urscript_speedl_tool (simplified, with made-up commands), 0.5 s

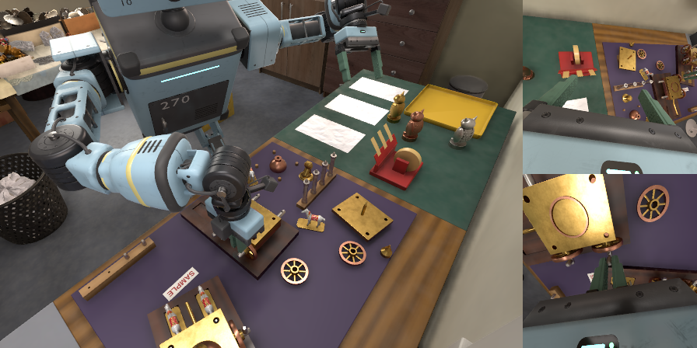R -66 527 325, 0 100 -1, 76 0 -65, 9. L 264 352 731, 18 75 -64, -87 -18 -46, 110. Base. Camera 1399, -2 70 71, 100 3 0

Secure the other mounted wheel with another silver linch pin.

right: speedl(in_tool([0.003, -0.001, 0.012, 0.00, 0.00, 0.00]), a=5)
right: rq_move(255)
left: speedl(in_tool([0.000, 0.000, 0.000, 0.00, 0.00, 0.00]), a=5)
left: rq_move(0)
set_base([0.000, 0.000, 0.000])
